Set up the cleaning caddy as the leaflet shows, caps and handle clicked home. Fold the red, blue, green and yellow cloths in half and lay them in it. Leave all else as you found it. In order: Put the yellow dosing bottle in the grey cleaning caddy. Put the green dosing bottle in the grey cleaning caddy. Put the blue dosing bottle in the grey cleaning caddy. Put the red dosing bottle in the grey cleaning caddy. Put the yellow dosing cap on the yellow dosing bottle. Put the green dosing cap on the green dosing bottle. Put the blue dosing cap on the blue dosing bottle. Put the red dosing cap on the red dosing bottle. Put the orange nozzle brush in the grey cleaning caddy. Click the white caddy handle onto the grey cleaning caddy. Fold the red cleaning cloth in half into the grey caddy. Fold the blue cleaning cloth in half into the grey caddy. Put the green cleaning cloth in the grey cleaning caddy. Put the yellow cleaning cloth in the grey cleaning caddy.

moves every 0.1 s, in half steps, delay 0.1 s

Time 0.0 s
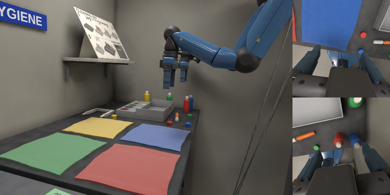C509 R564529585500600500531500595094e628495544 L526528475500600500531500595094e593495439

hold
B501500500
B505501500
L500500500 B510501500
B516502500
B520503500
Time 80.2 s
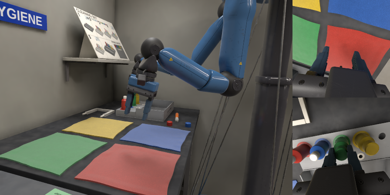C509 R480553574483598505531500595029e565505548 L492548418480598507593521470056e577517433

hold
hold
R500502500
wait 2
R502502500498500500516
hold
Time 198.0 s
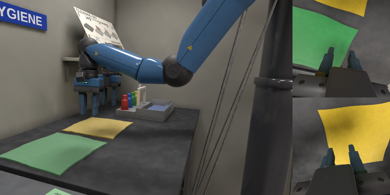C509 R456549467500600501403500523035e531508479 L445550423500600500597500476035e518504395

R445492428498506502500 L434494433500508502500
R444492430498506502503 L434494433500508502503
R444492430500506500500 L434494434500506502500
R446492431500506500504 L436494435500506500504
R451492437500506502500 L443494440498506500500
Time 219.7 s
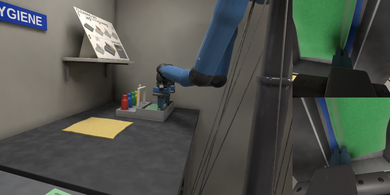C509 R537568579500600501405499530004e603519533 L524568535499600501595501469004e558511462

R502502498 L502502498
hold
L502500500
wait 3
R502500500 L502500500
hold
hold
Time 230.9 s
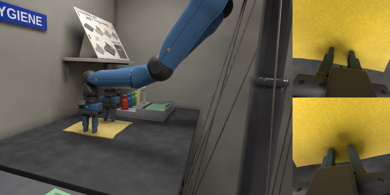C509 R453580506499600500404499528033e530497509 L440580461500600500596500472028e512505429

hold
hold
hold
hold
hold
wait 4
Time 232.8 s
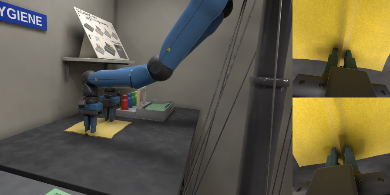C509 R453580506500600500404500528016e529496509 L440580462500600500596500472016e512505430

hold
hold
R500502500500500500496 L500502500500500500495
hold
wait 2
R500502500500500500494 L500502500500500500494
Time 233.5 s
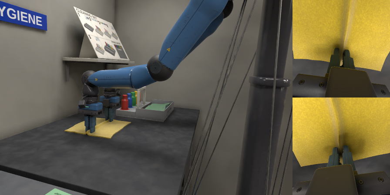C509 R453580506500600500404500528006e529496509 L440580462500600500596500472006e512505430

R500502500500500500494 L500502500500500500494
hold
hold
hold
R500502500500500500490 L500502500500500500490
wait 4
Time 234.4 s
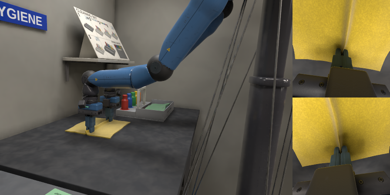C509 R453580506500600500404499528004e529496509 L440580462500600500596500471004e512505430

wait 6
R500498500 L500498500
R500492500500500502500 L500492500502500502500
R500480500501500504500 L500482500501500504500
R500470500503500507500 L500472498501500506500
R502464498503500509500 L502464498503500509500
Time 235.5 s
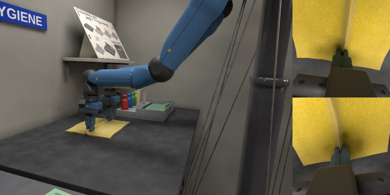C509 R453577506497600501404497528004e533499509 L440577462498600500596502471004e514507428

R502460498502500511500 L502458500504500511500
R500458500504500511500 L500458500502498511500
R500458500505500509500 L500458500502498511500
R500458500503500509500 L500458500503500509500
R500456500503500509500 L500456500503500509500
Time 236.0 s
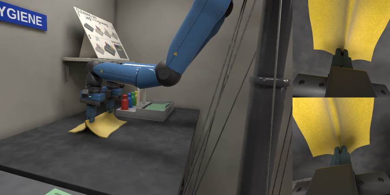C509 R453565506488599504405488528004e540505509 L440566461488599503595512472004e520510426

R500456500503500509500 L500454500503500509500
R500454500503500509500 L502454500503500509500
R502454498503500509500 L502454500502500511500
R506456499502500511500 L504456499502500511500
R512454500504500511500 L510454500503500509500
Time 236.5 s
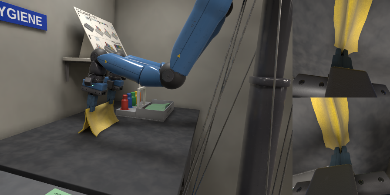C509 R454553506480598506406480528004e545507508 L440553461480598505594521473004e524512425

R518452499504500511500 L518452499502500511500
R528456501502500511500 L526454500504500511500
R536460502503500509500 L536460502504500511500
R548466506503500509500 L548466506503502509500
R557472509503502509500 L555472511501502508500
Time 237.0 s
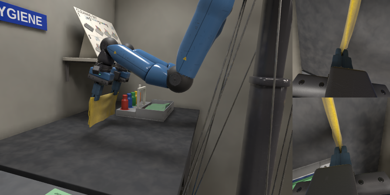C509 R461541506471595508408470527004e555512509 L448541462471595508591530473004e532515422

R563476512503502507500 L559474512503502507500
R563476512503502507500 L559476512503502507500
R557478511503502507500 L555478511501502506500
R547482510 L547482510501502504500
R534488505502502502500 L531488507
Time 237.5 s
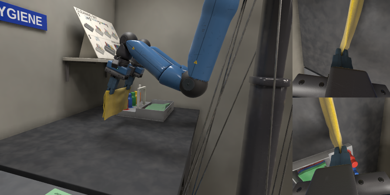C509 R477534509465593511411464528004e569517510 L463534465465593510589536472004e542518419

R520494503 L517494505502500502500
R508498501 L506496501
hold
R500500500500500502500 L500500500
hold
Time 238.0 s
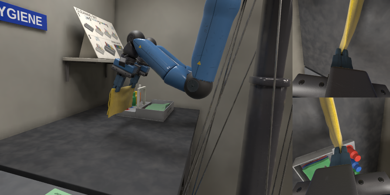C509 R481533510465593511412463528004e572517510 L467533466465593511589537472004e544518418

L502500500500500502500
hold
hold
hold
hold
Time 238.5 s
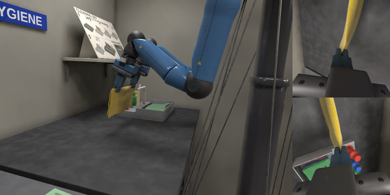C509 R481533510464593511412462528004e572517510 L467533466464593511588537472004e544518418

hold
hold
hold
hold
hold
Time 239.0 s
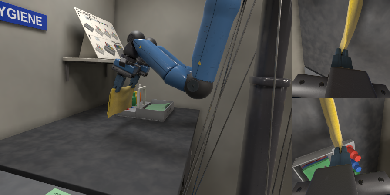C509 R481533510464593511412462528004e572517510 L467533466464593511588537472004e544518418

hold
B498495500
B493485500
B488475500
R507498509500500502500 B485468500
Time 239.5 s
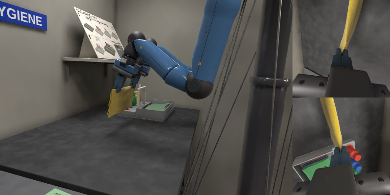C509 R483533512465593512411463528004e576517515 L469534468465593512589537472004e549518423

B483463500
B483464500
B486470500
B490479500
B495490500
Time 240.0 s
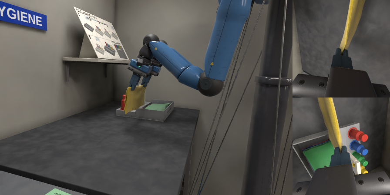C509 R499533530464593511412462528004e589517529 L485533485464593511588538472004e562518437

hold
hold
hold
hold
hold
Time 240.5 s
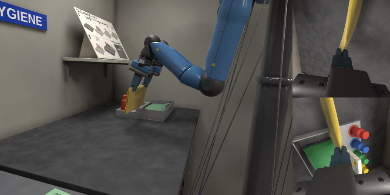C509 R498533528464593511412462528004e590517529 L484533484464593511588537472004e562518437

R506498511 L506498511
R507500519 L507500519
R511500532 L509500534
R514498549 L514500549
R520498564 L520498564
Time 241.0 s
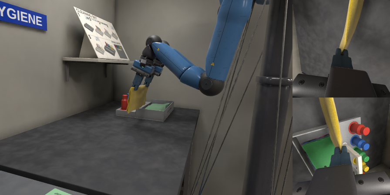C509 R501533535464593511412462528004e592518531 L486533490464593511588537472004e561517440

R524500575 L524498575
R526500577 L526498577500500500500
R526498575 L526498575
R525498573 L525498573
R525498573 L524498575
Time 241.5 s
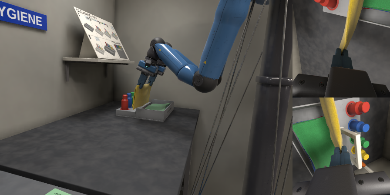C509 R507533555464593511412462528004e596518534 L493533511464593510589537472004e558515450

R524498575 L524498575
R526500575 L524500575
R526502575500500498500 L524500575
R523502573 L523500573500500498500
R517506559500502498500 L517506559
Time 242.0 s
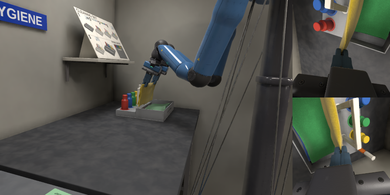C509 R514533575465593510411463528004e596518537 L499533532465593510589537472004e555510463

R513512545500502498500 L513514545500500498500
R509520532500500498500 L511522532500500498500
R508528524500500498500 L508526524500502498500
R508534511 L508532511500502498500
R510536502500500498500 L510536502500500498500
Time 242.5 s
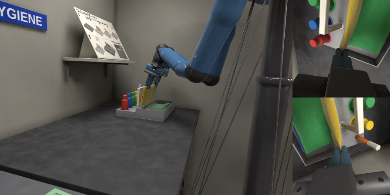C509 R517540586467594510411465528004e596518539 L503540542468594510590534471004e555508468

R515532496 L515534494
R519530493498500498500 L519530493500500498500
R524530492497500495500 L524528492499500494500
R526528492497500493500 L526528492497500491500
R528530490497500491500 L526530490497500491500
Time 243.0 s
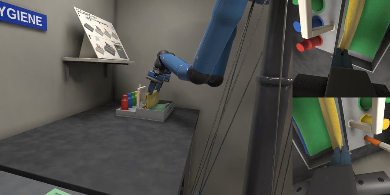C509 R522548585470595509409469529004e601519535 L507548541471595509591530472004e557510465

R528530490498502489500 L528530490497500491500
R528528490498502489500 L530528491497500491500
R528528490498500489500 L528528490498500489500
R528528492496500489500 L528528490496500487500
R528528492494500487500 L528528490496500487500
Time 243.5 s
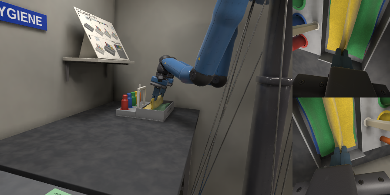C509 R529556582479597507407478530004e605519533 L515556538479598507593522471004e559511462

R526528492494500485500 L528528490494500487500
R526526490496500485500 L526526492494500485500
R526526490496500485500 L524524492495500483500
R523524494494500485500 L522522491496500485500
R517518495494500485500 L519518493496500487500
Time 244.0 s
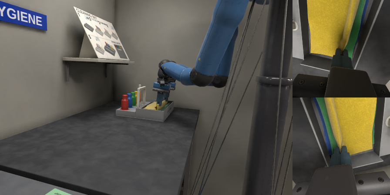C509 R537564580492600502405491530004e605519533 L522563536492600502595508470004e559511462

R513514496496500487500 L515514496496500487500
R509510497497500491500 L509510497497500491500
R504506499 L505506497499500494500
R502502498500500498500 L502502498
hold
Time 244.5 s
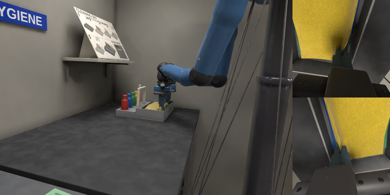C509 R539567579499600499405499531004e604519533 L525566535500600500595500470004e558511462

hold
hold
R498500502500500500512 L498500500498500500512
L496500501
hold
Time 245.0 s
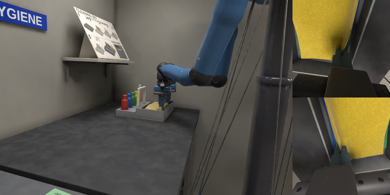C509 R539567579499600500405499531005e604519533 L525566535500600499595500470004e558511463

hold
hold
hold
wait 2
R498496500 L500496500
R498490500 L500490500
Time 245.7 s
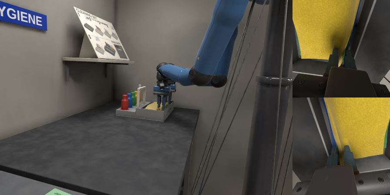C509 R539566579499600500405499531016e604519534 L525566535500600499595500470016e558511463

R500482502 L500482500
R500476500 L500476500
R500470500 L498470500
R498464498500500500517 L498464498502500502517
R495456493503500509500 L495456493503500509500
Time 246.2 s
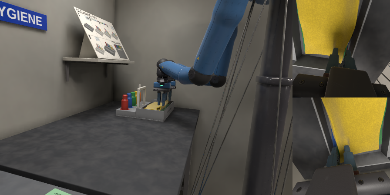C509 R538558579498600500405498531016e603519534 L524558535499600500595501470016e558511463

R494448489505500517537 L492448487506500515537
R495444481507500521500 L493444481507500521500
R494444475506500523540 L494444475506500525540
R495446469508500526539 L495446469508500526529
R496448465508500526540 L495448467508500526530
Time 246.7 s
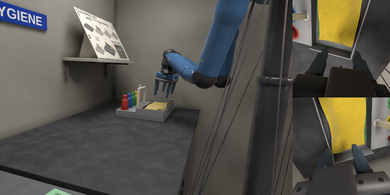C509 R537544574479598506407478530063e610519529 L522544529480598507593521471073e563514456

R495452467508500524500 L495452467506500525500
R497458471507500521516 L497458471507500521506
R499470482504500515500 L497472481504500515500
R500484490503500509500 L498484489503500509500
R499494496 L499494496501500504500
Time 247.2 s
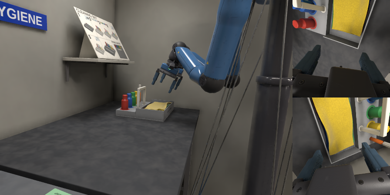C509 R536535567463592512412461528094e619518524 L521534523463592512588539473094e567516449

hold
L500500500
hold
R500500500500500500493
R498504500498500498500
R494512499497500493473
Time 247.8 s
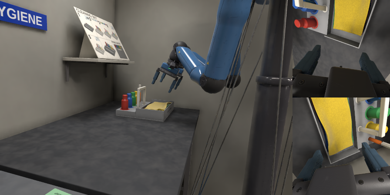C509 R536535567463592511412461528094e618518525 L521534523463592512588539472094e567517449

R488524498496500489500
R482534497494500485460
R478542496493498479468
R476546498494498477460
R478548498494500475470
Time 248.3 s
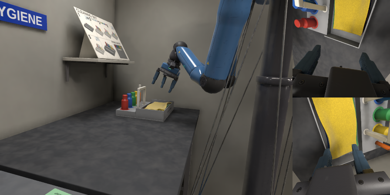C509 R531545566479598506407478529028e609519530 L521534523463592512588539472094e567517449

R480548497492500476479
R484550497493500481500
R492552499494500485495
R498552500496500487500
R502548498498500489500
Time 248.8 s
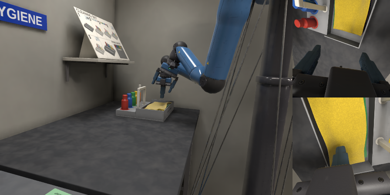C509 R528558566496600501405496530000e600519534 L521534523463592512588539472094e567517449

R507536497
R511526496
R515520496500500500500
R517516495
R517512495
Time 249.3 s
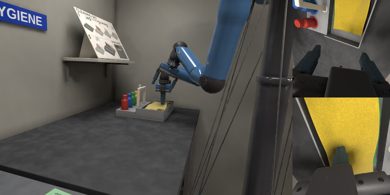C509 R530567565500600500405500530000e603519533 L521534523463592512588539472094e567517449

R515508494
R513506494
R511506496
R509504497
R506502499
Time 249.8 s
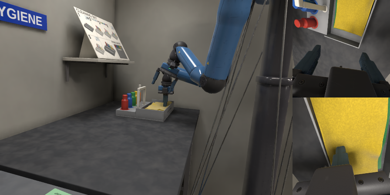C509 R534569564500600500405500530000e607519531 L521534523463592512588539472094e567517449

hold
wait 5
R498500500
R496500501
R493500503
R491500503
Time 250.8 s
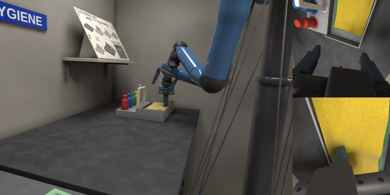C509 R533569564500600500405500530000e606519532 L521534523463592512588539472094e567517449

R491500503
R493500503
hold
hold
hold
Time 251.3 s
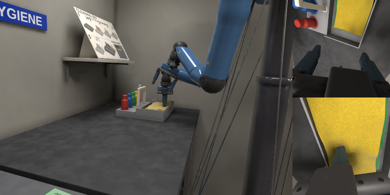C509 R532569564500600500405500530000e605519532 L521534523463592512588539472094e567517449

R500496500
R500494500
R500488500
R500484500
R500478500
R500474500500500500510
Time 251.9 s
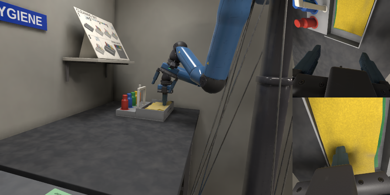C509 R532566564500600500405500530000e605519532 L521534523463592512588539472094e567517449

R502464500501500504500
R502454500503500509516
R502454500503500509500
R502460502503500509519
R502472502501500506500
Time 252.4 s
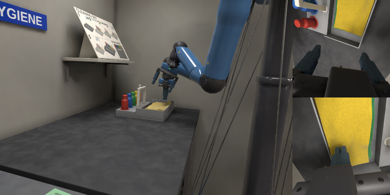C509 R532555565494600502405493530016e606519532 L521534523463592512588539472094e567517449

R500484500
R500492500
hold
hold
hold
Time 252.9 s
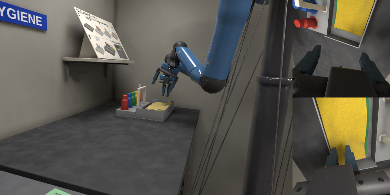C509 R533552565492600502405492530019e606519532 L521534523463592512588539472094e567517449

R502494500501500504506
R502486500503500507525
R506476503504500513500
R508466503505500517540
R509456506507500521540
